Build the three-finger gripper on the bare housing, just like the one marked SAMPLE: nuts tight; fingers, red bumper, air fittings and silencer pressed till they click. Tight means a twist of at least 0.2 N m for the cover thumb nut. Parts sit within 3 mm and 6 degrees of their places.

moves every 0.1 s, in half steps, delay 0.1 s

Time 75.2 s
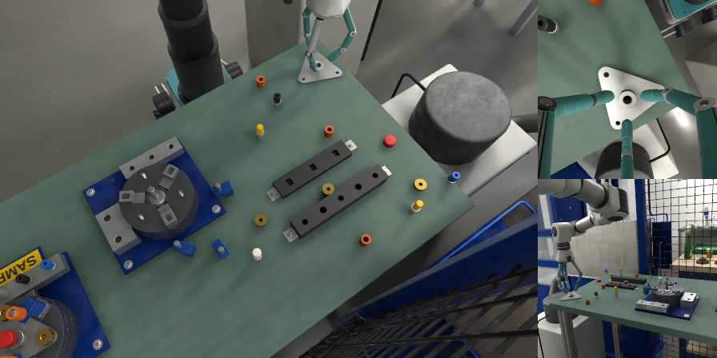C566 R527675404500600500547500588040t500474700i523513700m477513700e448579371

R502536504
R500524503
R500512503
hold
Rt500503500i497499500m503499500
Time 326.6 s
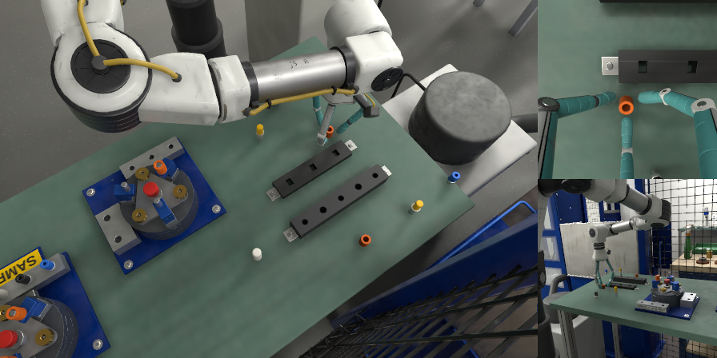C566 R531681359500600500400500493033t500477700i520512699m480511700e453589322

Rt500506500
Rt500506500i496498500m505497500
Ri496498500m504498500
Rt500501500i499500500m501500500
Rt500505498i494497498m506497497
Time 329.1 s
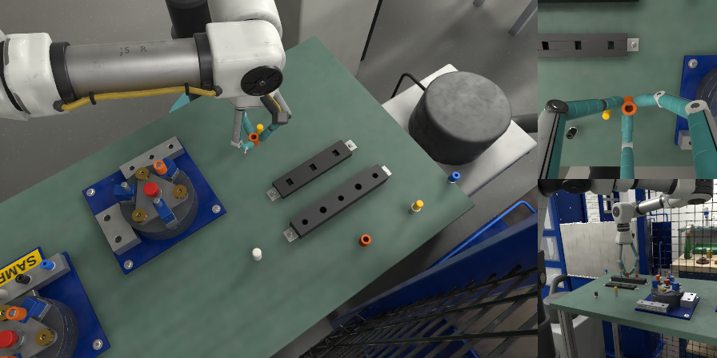C566 R490656340501600500400501494013t500489699i513508699m489507699e406568315

R374446447
R374448447
R374446447e371430574
R375446449500502500500e375432585
R376448452
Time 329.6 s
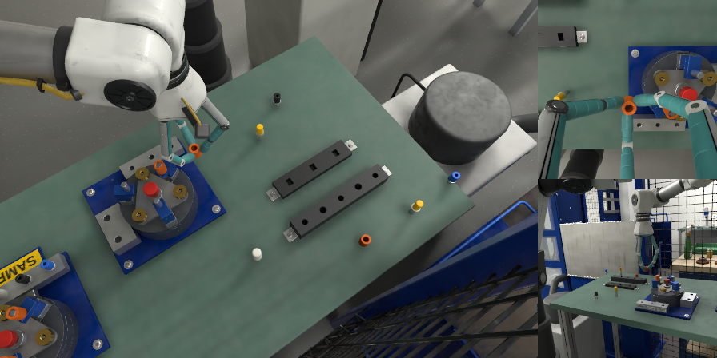C566 R464646329500600500400500494013t500489699i513508699m489507699e378553325

R376452452
R384464454
R399478458
R425504470
R455522482499500502500
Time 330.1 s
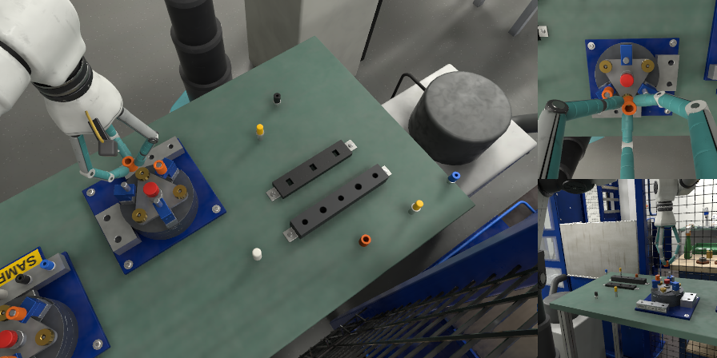C566 R441638318501600500400501495013t500489699i513508699m489507699e358541342

R477526493
hold
hold
hold
hold
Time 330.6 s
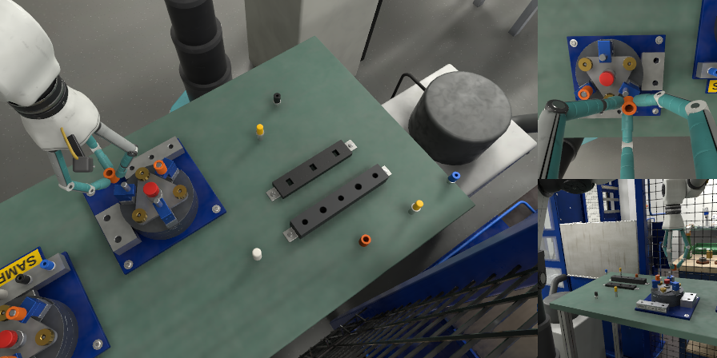C566 R435642316500600500400500495013t500489699i513508699m489507699e356540345

hold
Rm514494495
R503498503
R506498502
hold
hold
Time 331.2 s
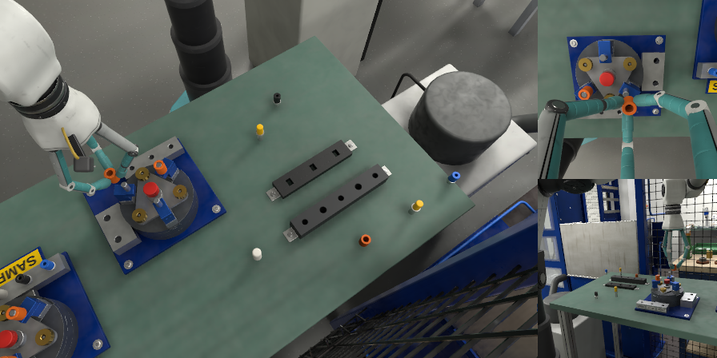C566 R435642316500600500400500495014t500489699i513508699m489507699e356540345

hold
hold
R503510503
R506522505e505512491
R506532505
R505532504
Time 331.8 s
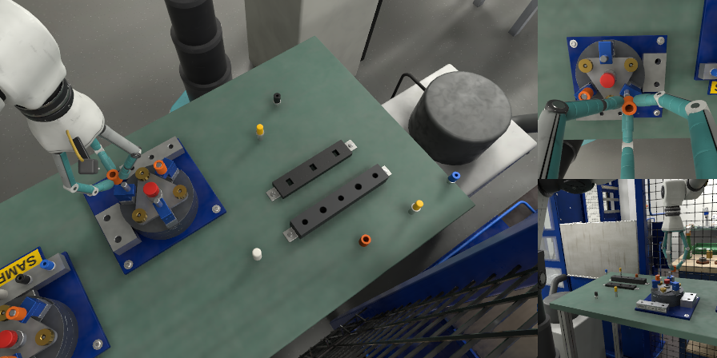C566 R436644316500600500400500495014t500489699i513508699m489507699e357540344

R502526504
R502520504
R500514503
R500514503t500508497i485493494
R500514503
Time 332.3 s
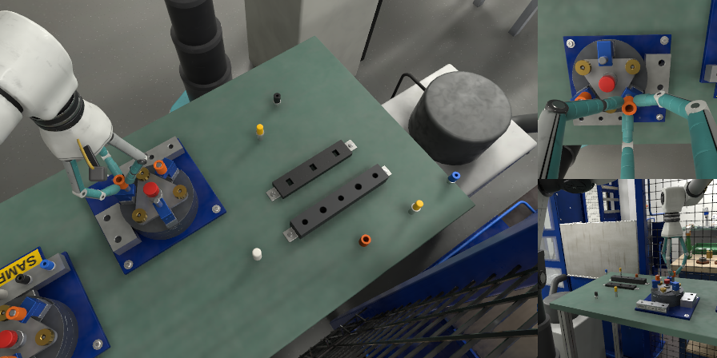C566 R436649316500600500400500495014t500489699i513508699m489507699e358542342

R502516504
R502522504
R500524503
R500520503
hold
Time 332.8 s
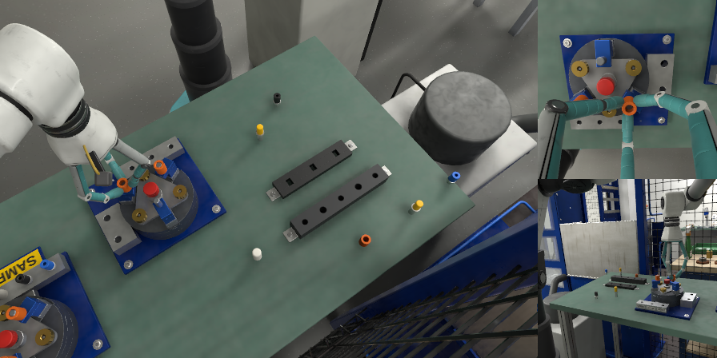C566 R436653316500600500400500495013t500489698i513508699m489507699e359542341

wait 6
R499498502
hold
hold
hold
Rt500506499i489494496m511495497
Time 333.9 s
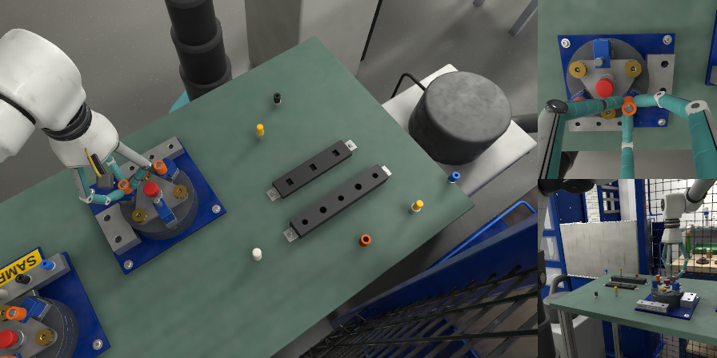C566 R436654316500600500400500495013t500489698i513508698m488507699e360542341

R500496503t500502500i496498499m504498499
Rt500499500i501500500m500501500
Rt500499499i501501500m499501500
Rt500499500i501501500m499501500
Rt500498500i502501500m498501500
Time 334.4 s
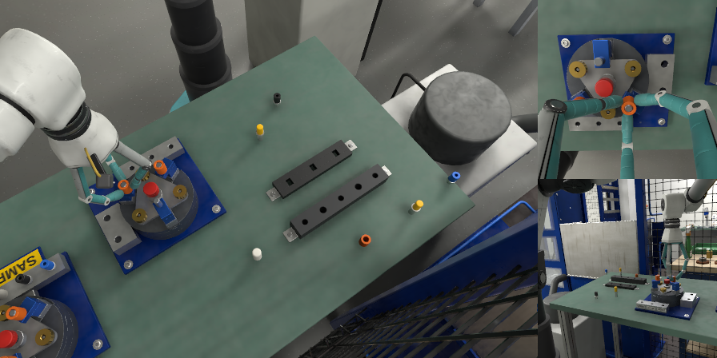C566 R436654316500600500400500495017t500487699i514509699m487508699e360542341

Rt500494500i504502500m496502500
Rt500494500m496502500
Rt500495500m497502500
Rm498501500
Rt500499501
Rt500499501i501500501
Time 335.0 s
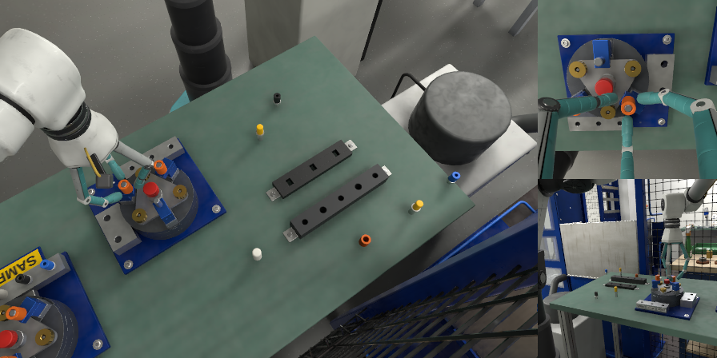C566 R436654316500600500400500495029t500479699i518511699m481511699e360542341

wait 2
R503476503
R509456502500502500500t500499500i501500500m499501500
R535446496500508500500
R566452493500516500500
R602474485500524500500
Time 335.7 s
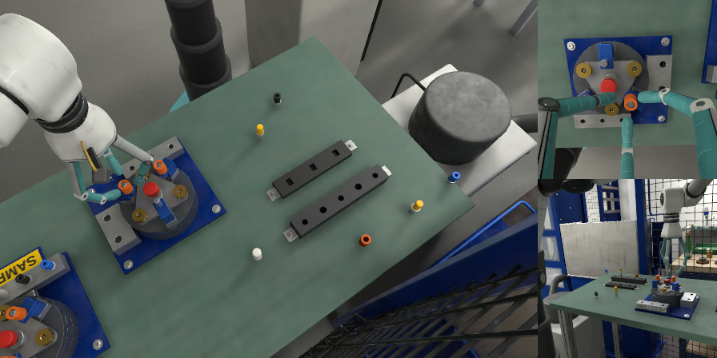C566 R438648315500600500400500497032t500478700i520511700m481511700e359542341

R626496479500528500500
R640514478500532500500
R644524479500532500500
R644528479500532500500
R644528479499532502500
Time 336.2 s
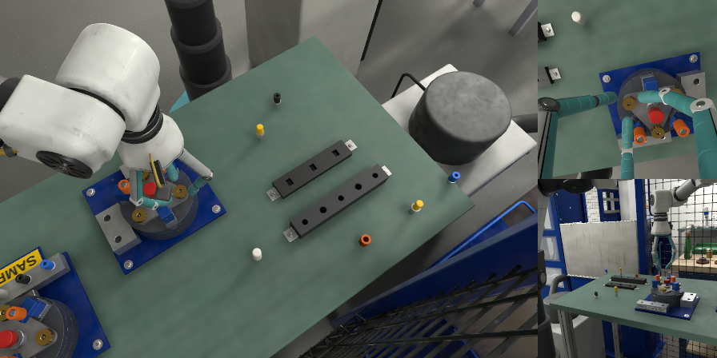C566 R463649311500600501401500517032t500478700i520511700m480511700e376552327

R644528479498534499500
R644528479497534500500e631556454
R644528479498534499500e633550464
R644528479498532499500e638542471
R644528479498532499500e638544481
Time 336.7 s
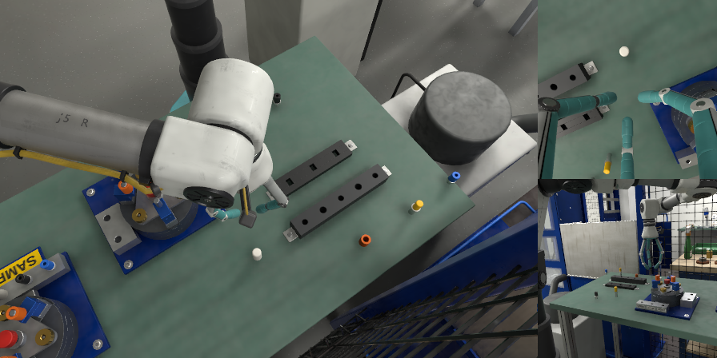C566 R492655307500600501408499539032t500478700i520511700m480511700e403565316

R642528479497532500500
R643528477497532500500
R642528479498528499500
R642530479497520497500
R638530481
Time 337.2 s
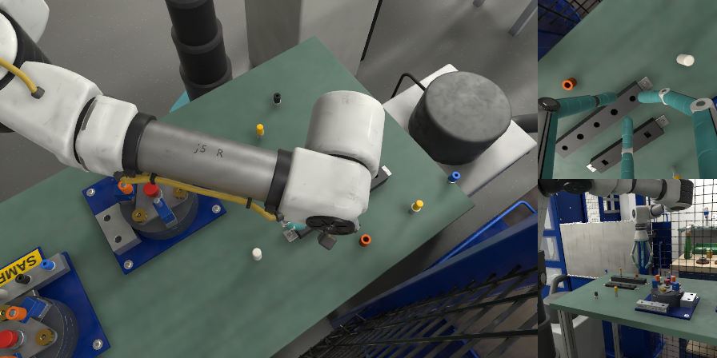C566 R521662302499600501418499558032t500478700i520511700m480511700e432573314

R623536482
R605542485
R572550490
R544550495
R518536500
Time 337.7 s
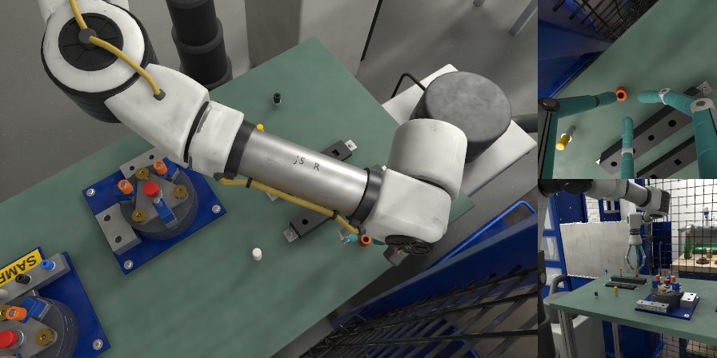C566 R543670298500600501420499560032t500478700i520511700m480511700e457579320

R507518501498500499500
hold
hold
R499498504
hold
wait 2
